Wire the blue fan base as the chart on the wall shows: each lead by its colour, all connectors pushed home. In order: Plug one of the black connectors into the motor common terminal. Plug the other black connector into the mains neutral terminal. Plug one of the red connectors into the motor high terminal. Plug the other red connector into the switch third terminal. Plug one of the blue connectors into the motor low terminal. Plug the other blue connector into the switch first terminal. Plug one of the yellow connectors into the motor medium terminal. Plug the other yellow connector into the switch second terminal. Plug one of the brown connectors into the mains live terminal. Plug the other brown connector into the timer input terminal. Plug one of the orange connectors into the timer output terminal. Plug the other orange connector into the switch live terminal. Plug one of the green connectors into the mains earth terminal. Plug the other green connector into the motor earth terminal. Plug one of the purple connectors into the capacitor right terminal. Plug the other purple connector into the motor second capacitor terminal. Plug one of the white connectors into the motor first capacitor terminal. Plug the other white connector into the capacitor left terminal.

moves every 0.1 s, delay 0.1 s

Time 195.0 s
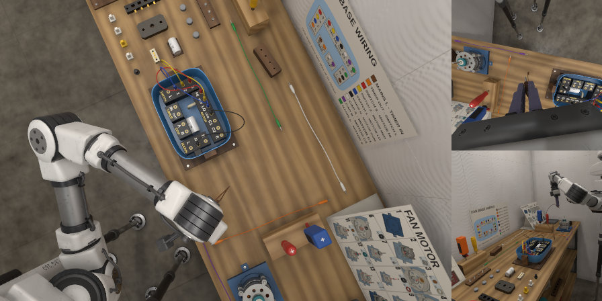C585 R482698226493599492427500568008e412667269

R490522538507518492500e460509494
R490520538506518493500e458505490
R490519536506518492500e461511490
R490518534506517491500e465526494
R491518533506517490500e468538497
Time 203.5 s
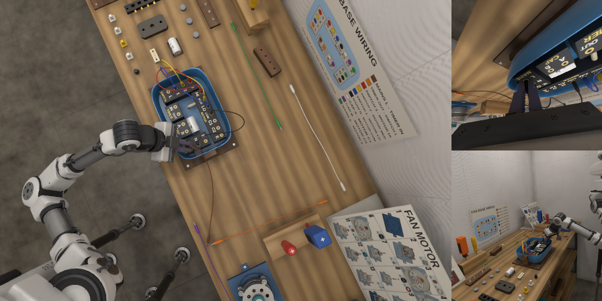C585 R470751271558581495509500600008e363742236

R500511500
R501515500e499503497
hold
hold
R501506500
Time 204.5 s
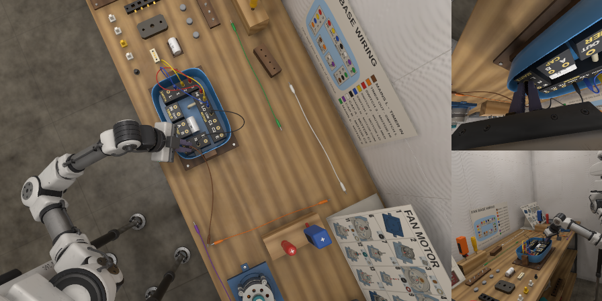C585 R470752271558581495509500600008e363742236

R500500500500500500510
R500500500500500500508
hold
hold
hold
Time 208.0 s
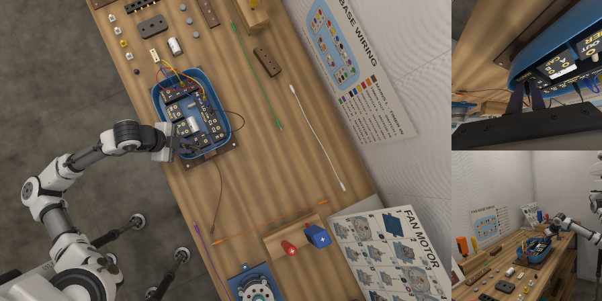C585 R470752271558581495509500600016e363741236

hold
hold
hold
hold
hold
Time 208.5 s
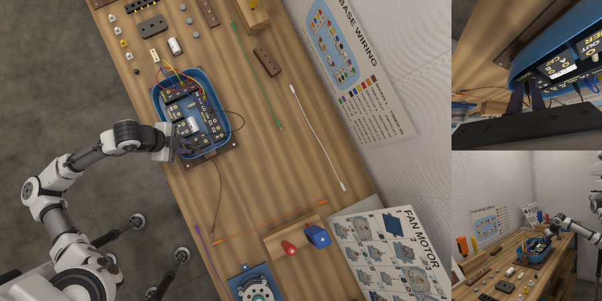C585 R470752271558581495509500600016e363741236

R496495501
R492488501
R489479500500498502500
R490473497500495505500
R493469494500492510500
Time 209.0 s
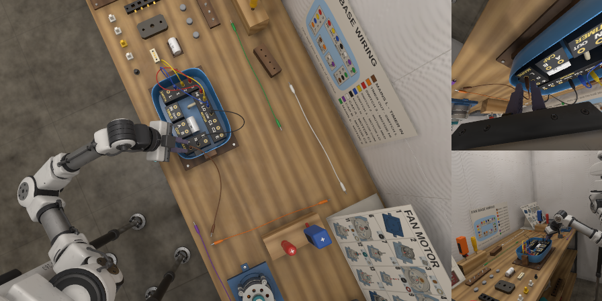C585 R467746271557582496507500600016e362739237

R497469492500489513510e501454528
R501469490499488515500e507448533
R503469489499488515500e515445534
R506471486498488516500e521446534
R507474482497487516500e526447531
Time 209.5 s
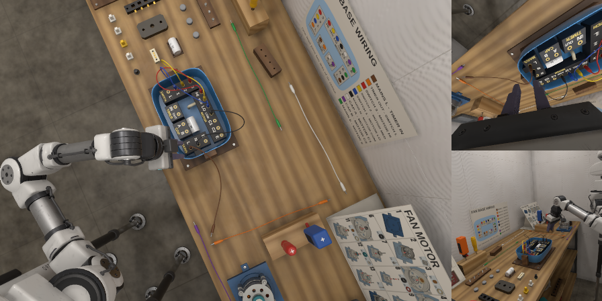C585 R466730265533594505485500599026e366712254

R509482477496487515500e531453527
R511491473495487515500
R512501471495487515500e529447517
R512509471494487515500e532451514
R511514472493487514500e534467513
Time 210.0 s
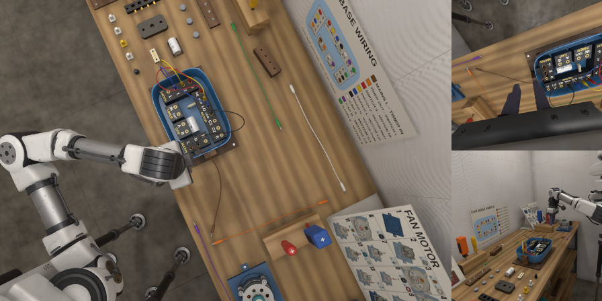C585 R471725254508600504465500594026e378693263

R511518473492488514500e538485514
R510518475492488514500
R510519475492487514500
R510518474491487513500
R510519474491487513500
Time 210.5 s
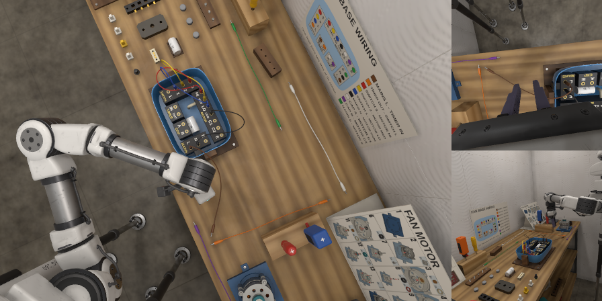C585 R476734241485598490444500583026e396682270

R510519475490487512500
R510519475489487512500
R510519475489487511500
R510519475489488511500e524515504
R510518475488488510500e519517503
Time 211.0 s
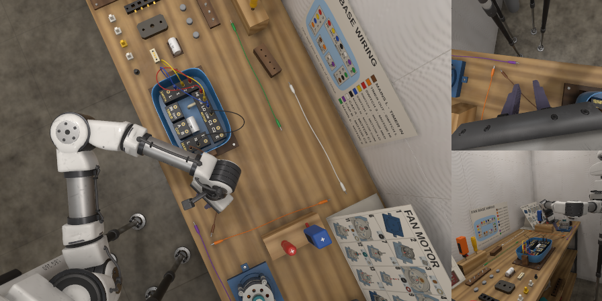C585 R481744227469589466426500567026e414688274

R510518475487487509500
R509519475487487509500
R509519475487487509500
R509520476487488508500e505537499
R509521477488488507500
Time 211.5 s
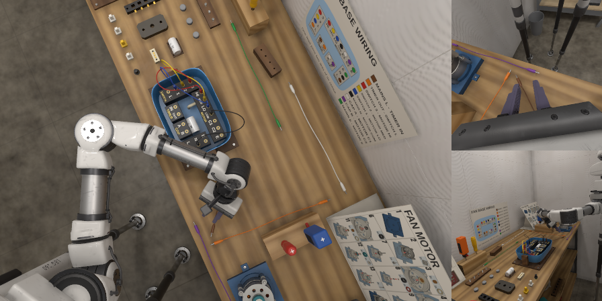C585 R486753216466574442414500551026e420698274

R506522478490491505500
R505523480494494503500
R502520486
R500515492
R499508497
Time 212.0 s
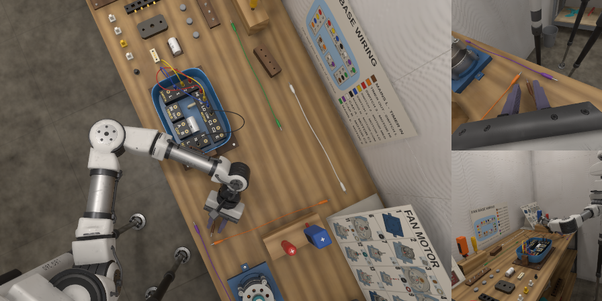C585 R488764207469565430409500541026e422713273

hold
hold
R500500500
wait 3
R498505500499500500500
R496510500
R496512499
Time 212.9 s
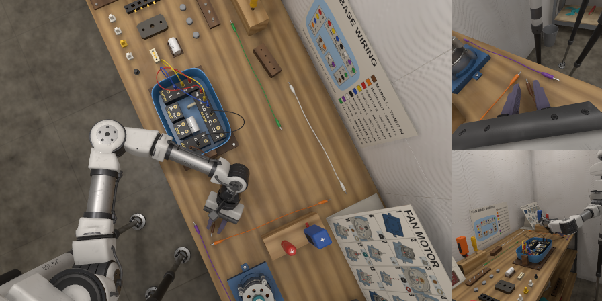C585 R488765206469565430409500541026e421714273

R498509498
R499508497
R499507498
R499505499
hold
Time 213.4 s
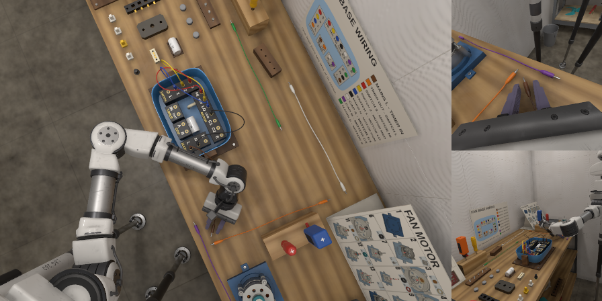C585 R487770205469564430409501541026e421717272

R500503500500500500474
hold
hold
hold
hold
hold
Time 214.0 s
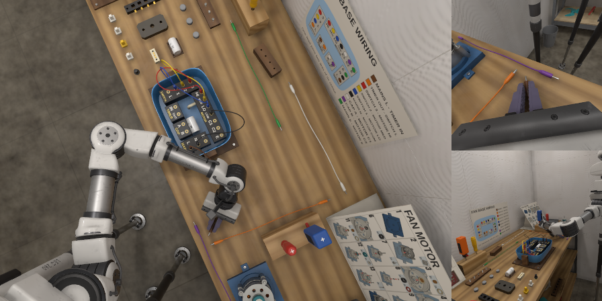C585 R486770206469564430409500541009e421717272

hold
hold
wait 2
R500494499
R500484500
R499469501502501499500e499479504
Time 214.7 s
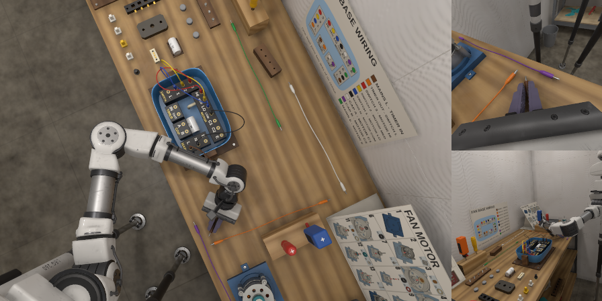C585 R486768205469564430409501541008e421717272

R499458503505502498500e501469505
R498451508510503495500e498459505
R496450516513503493500e489455504
R492456528515504492500e483457501
R488465539517504492500e476463498
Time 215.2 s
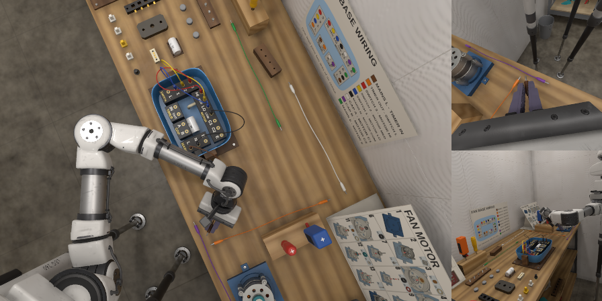C585 R485747210472576442410501544008e418701274

R486475547517504491500e470466495
R485483550517504490500
R485486552517505490500
R484487553518505490500
R484487553518504490500
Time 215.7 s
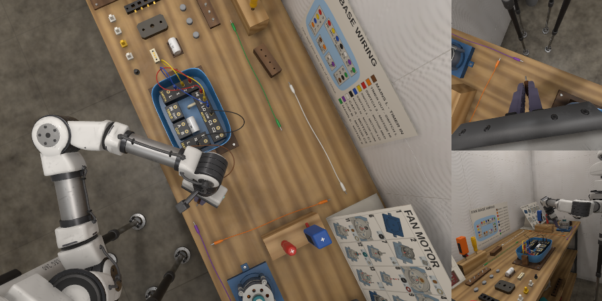C585 R478736234482593468414501551008e403686272

R484487552517504490500
R485488552517504489500
R485488552517505489500e461496483
R484487552517504489500
R484486552517504488500
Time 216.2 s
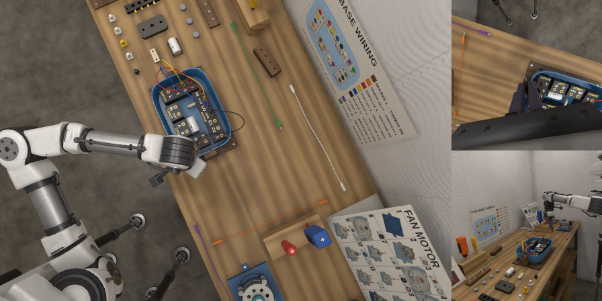C585 R469729262501600501419500559008e380682263

R484487552516504488500
R484488553516504488500
R484488553516504488500e468515479
R484490552516504487500
R484498551516504487500
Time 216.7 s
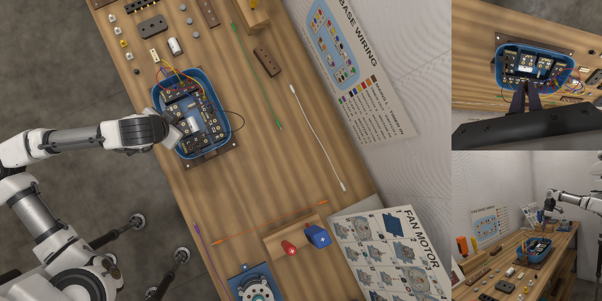C585 R462723286521595524423500564008e366688255

R485511548515504487500
R488529536514504488500e477548475
R493543522512503489500e480552473
R498547509509502491500e486547475
R500542502506502494500
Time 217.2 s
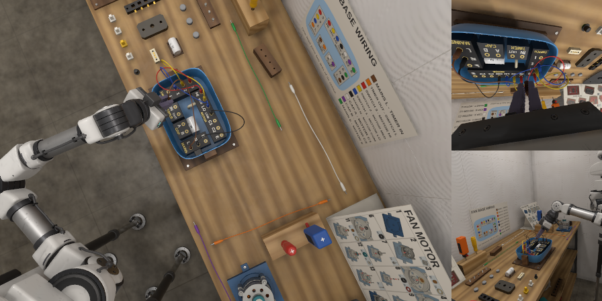C585 R457735304541581542428500570008e354708243

R501531499
R500521499
R500510500
hold
hold
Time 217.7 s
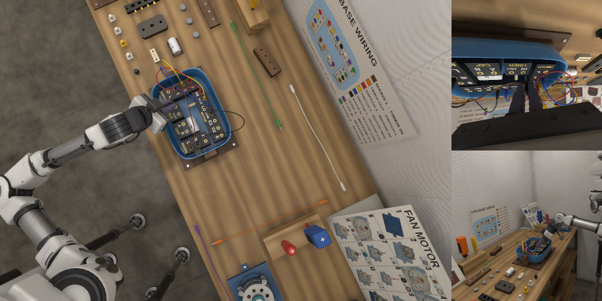C585 R457746304545577545429500571008e352720237

R500500499
hold
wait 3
R501502499
R502504498
R502506498
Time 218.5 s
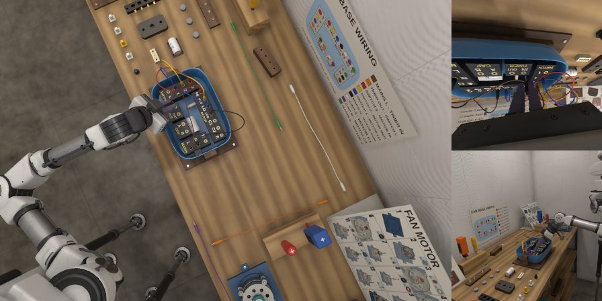C585 R457747303545577545429501571008e352720237

R501507499
R501508500
R500508500
R500505500
hold
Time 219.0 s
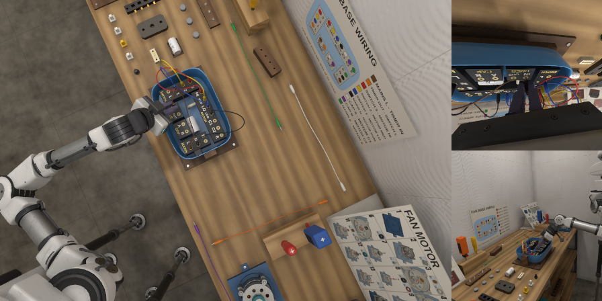C585 R457750303545577545429501571008e353723237

hold
R500508500
R500514500500500500500
R500517500e500507496
R500518500e501505498
R500515500
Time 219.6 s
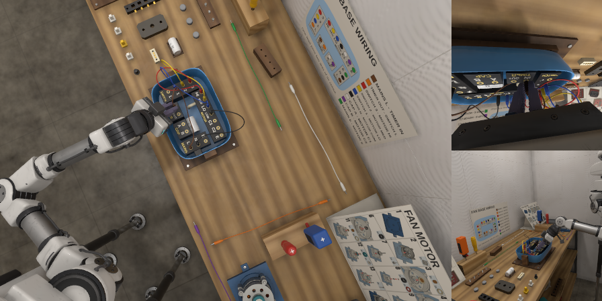C585 R457752303546576546429500571008e352725235

R500514500
R500507500
R500501500
R500499500
hold
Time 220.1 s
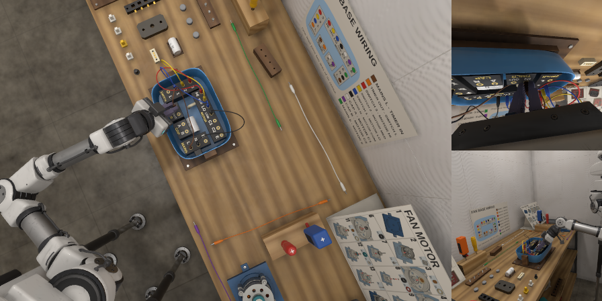C585 R457752303546576546429500571008e352724235

hold
R500500500500500500510
R500500500500500500508
R500498500
R500497500500500500493
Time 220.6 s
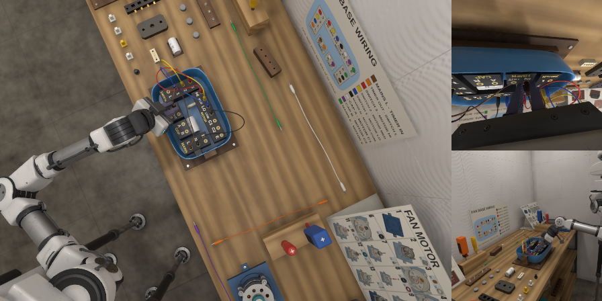C585 R457752303546577545429501571018e353724236

R500498500500500500481
hold
hold
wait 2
R500503500
R500506500
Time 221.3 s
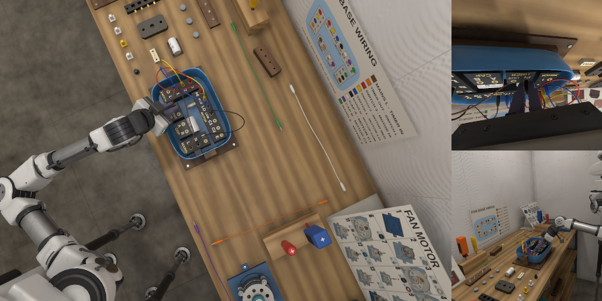C585 R457751303546577545429501571008e353723236

R500511500
R500514500
R500515500
R500514500
R500509500
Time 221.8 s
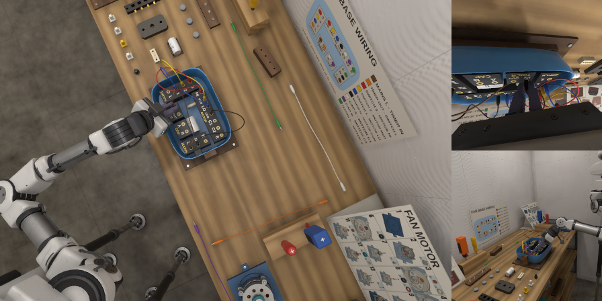C585 R457751303547574547429500571008e352725234

R500503500
R500502500
hold
hold
R500501500500500500510
R500500500500500500508
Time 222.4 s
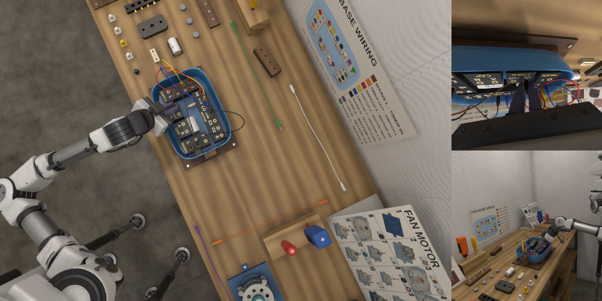C585 R457751303546576546429500571008e352724235

hold
hold
hold
hold
hold
R497495497e496494498
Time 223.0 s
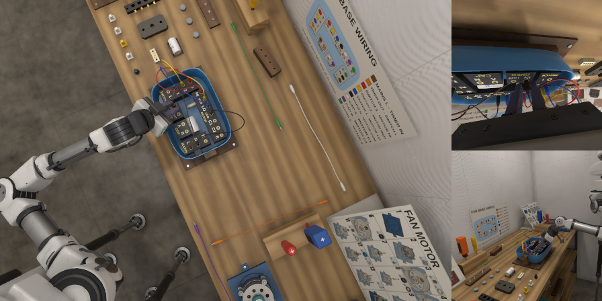C585 R457751303546576546429500571016e353724236

R493487493e494490496
R491474488e490485494
R492464484e490481495
R497456481499500501500e493473502
R502452480497501503510e499466511
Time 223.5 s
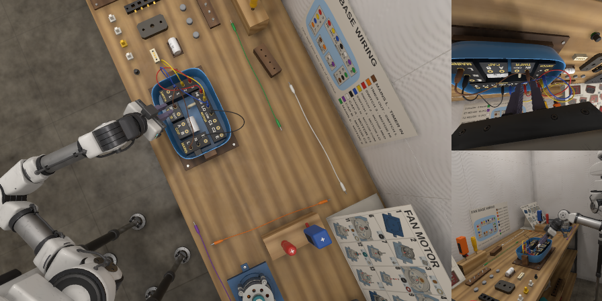C585 R454740298546576546429500571016e349719234

R506449480494502505500e505456519
R508449481492502507500e510450523
R508450482490503510500
R509451480488503512500
R511452476487504513500
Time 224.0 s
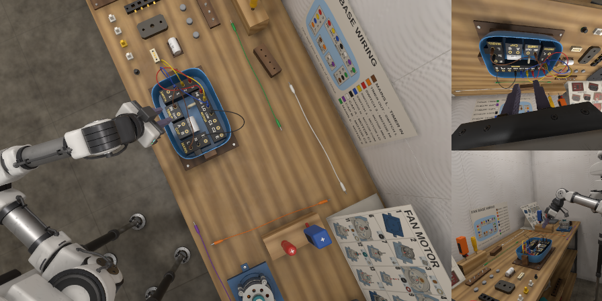C585 R457716288537586534431500573026e353697243

R512456471487504514500e533445521
R515465465487504515500e535449518
R518476458487504515500e537454515
R520492454487504515500e538465515
R520507452487504515500e538474515
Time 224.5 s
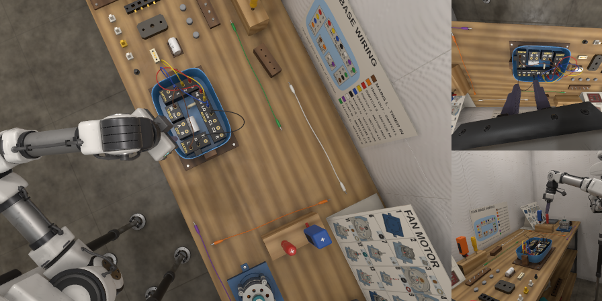C585 R465698269512599510436500577026e373667254

R519520454487504516500
R518527457488504516500
R517532459488504516500
R517534460488503516500
R516535461488503516500e548503517
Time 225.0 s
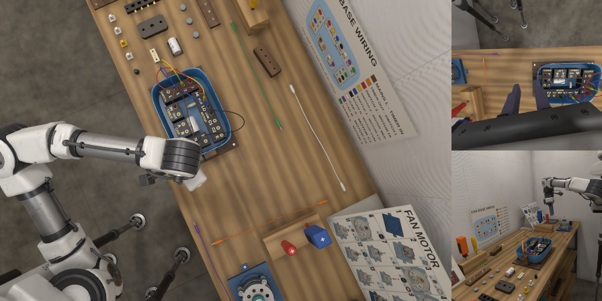C585 R473709249487599491441500581026e389663261

R516536462488503516500e551505515
R516536462489504516500
R516536461489504516500
R516536461489503516500
R515536461489503516500
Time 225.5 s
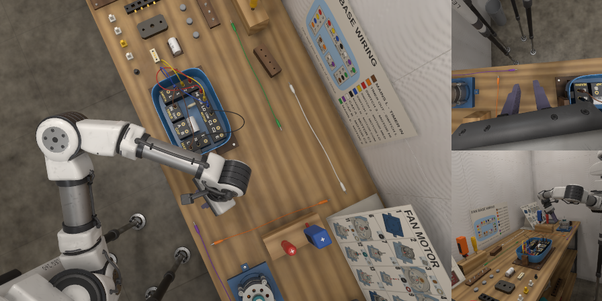C585 R481727230459588474445500584026e416667269

R515536462490503516500e557529503
R515536461491503515500e557530498
R516536462493503512500e552531495
R515535462494502510500e548533492
R514536462496501507500e542531490
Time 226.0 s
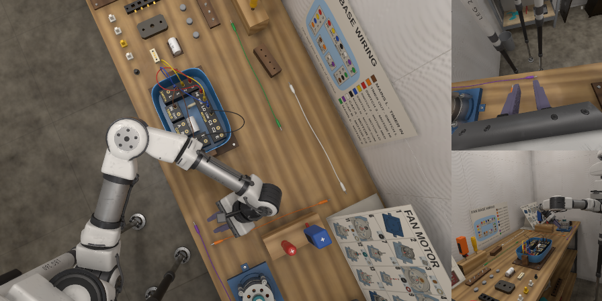C585 R489744211438569464450500587026e445681270

R513537463497500504500e536530489
R510535469e527525490
R506532476
R501525485500500499500
R498517493
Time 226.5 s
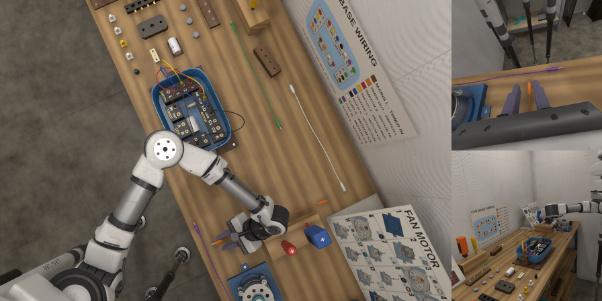C585 R494762196433564462451500587026e461695265

R498509498
hold
hold
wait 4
R497504502
R495509504500500501500
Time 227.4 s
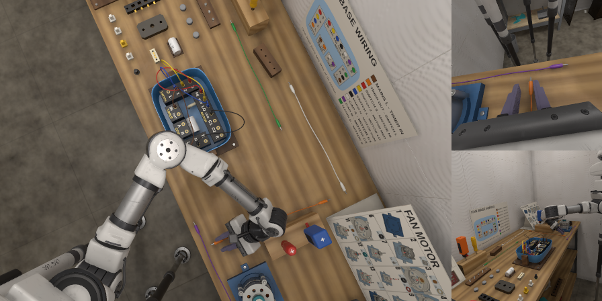C585 R493765195434565462451500587026e462698265

R495510503
R497509500
R498508499
R498507499
R498504499
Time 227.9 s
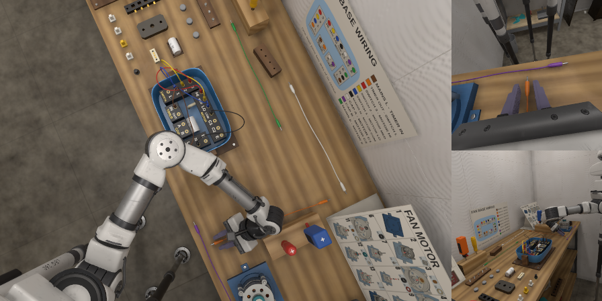C585 R491769196433564462451500587026e461701265

R499502499
R499502499500500500473
hold
hold
hold
hold
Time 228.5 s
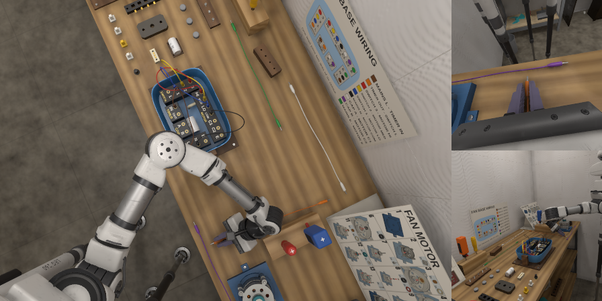C585 R491769196433564462451500587008e461701265

R500502499
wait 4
R500494500500500500500e499493501
R500484501e499486501
R499469502500499500500
R499458502501498499500
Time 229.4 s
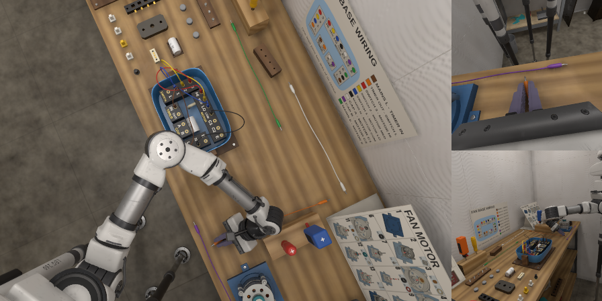C585 R491767196433564462451499587008e461699265

R499450502502494496500
R499445502504490494500e471461509
R498444503505488492500e466455507
R499443503506488490500e465453503
R499444502508490489500e467458500
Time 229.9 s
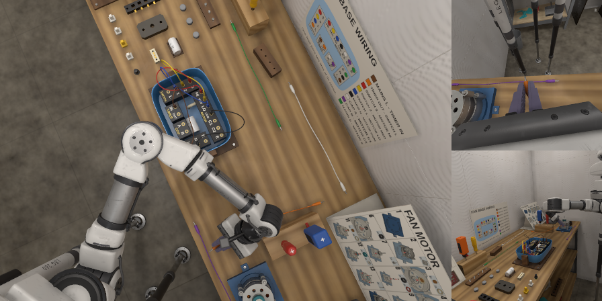C585 R490740197445573459439499579008e446677269

R499443502509492489500e470471500
R499444504511494488500e476484500
R500445507512495487500e479486499
R502446512513497486500e482480496
R504449517513499486500e488486497
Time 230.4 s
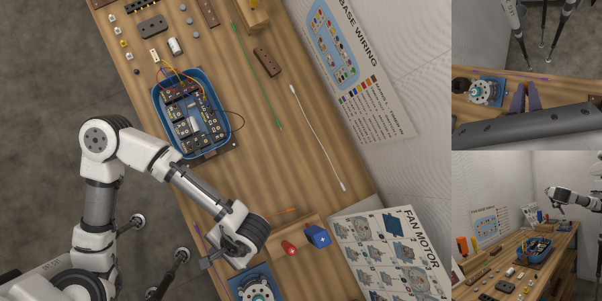C585 R490715199466588467430500572008e436668268

R508453524514499486500e489486496
R511459530514499486500
R515466536514500486500
R517473540514500486500
R519480545514500486500
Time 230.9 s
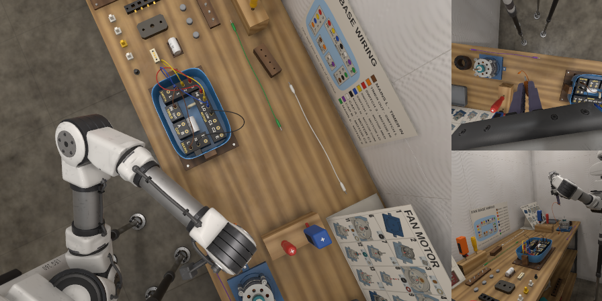C585 R495692213492599492429500571008e427658266

R521486549515500486500
R521493551514500487500e485501501
R522497551513499487500e485503502
R523500551511499489500e488506503
R523501551510499491500
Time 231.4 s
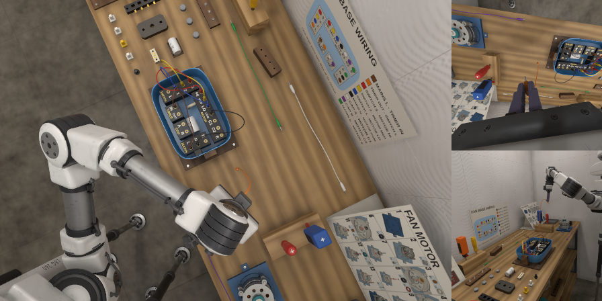C585 R504686235512599512429500570008e421659266

R523501552507498493500
R523501552505497495500
R523501551504495497500e507504502
R523502551503493498500e511500500
R522502551502489499500e515499499
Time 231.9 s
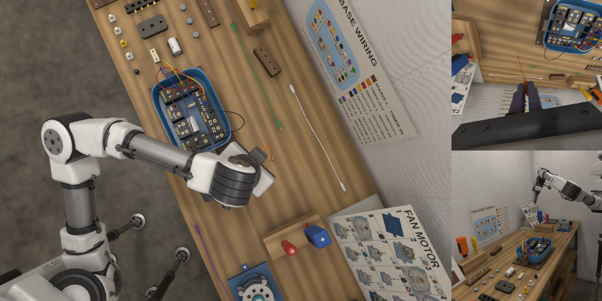C585 R515686260521595524426500567008e421662268

R521503552501487499500e519500499
R516506553500484500500e519500499
R510509553500482500500e516501499
R499514550500480500500
R487518545501480500500
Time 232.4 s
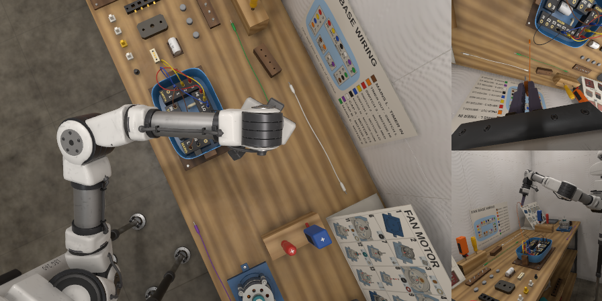C585 R524688286516594529412500548008e430662267

R473523534501480500500
R463525523500480500500e472506504
R456525512500479500500
R453524504500479500500
R452524499501480500500
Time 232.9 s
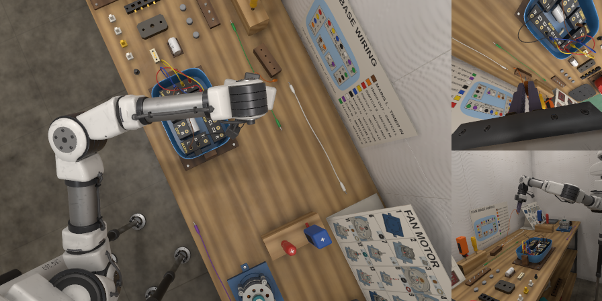C585 R510698302505594534401500515008e421666269

R451524497502482500500
R451524496504484501500e459504495
R450524495506485501500e459502492
R451524495509488502500e459501490
R451525496511490502500e460502488
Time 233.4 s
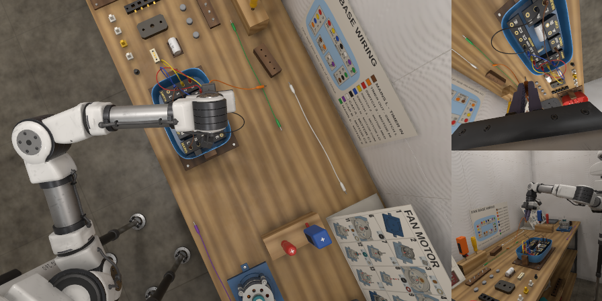C585 R485711300494591540401500485008e401669268

R454529496513494503500
R458535496514496504500
R468542497513498504500
R478547498510499503500e488513498
R488546499506499502500e498510502
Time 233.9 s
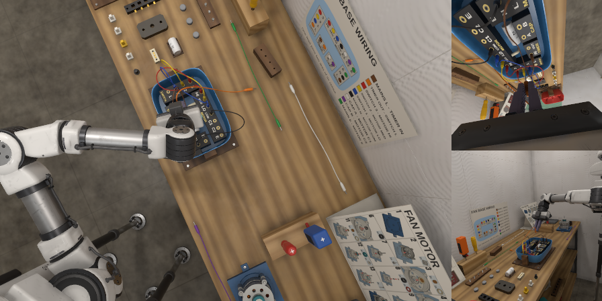C585 R464727298485580558403500474008e383672262

R495540500e504507504
R499530500e506509505
R500521500e502507503
R500511500500501500500e501504501
Re500501500
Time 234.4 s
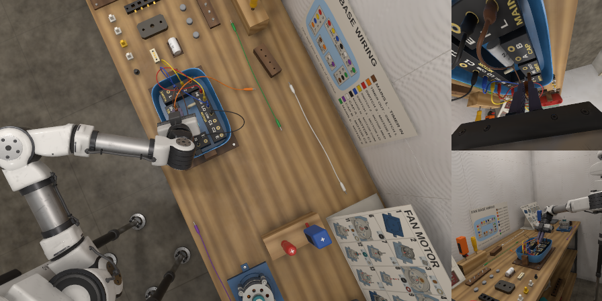C585 R460745298483577562404500474008e384677264

hold
hold
hold
hold
hold
